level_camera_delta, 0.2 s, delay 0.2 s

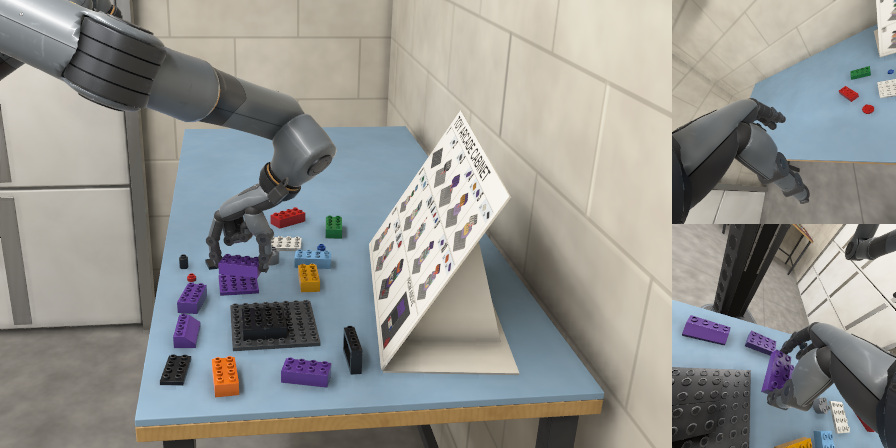R -137 544 1135, 1 100 0, -93 1 37, 37, tips 15 10 124, 27 82 125, 6 45 64, -13 42 57. L -360 369 1513, 0 100 0, -79 0 -61, 96, tips 17 13 122, 29 -106 123, 6 -107 125, -18 -107 121. Base. Camera 617, 1 39 92, 100 -2 0

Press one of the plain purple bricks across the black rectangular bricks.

R531503421499479500485t507542489i497458486m500500500r500499500 L500500500 B500500500
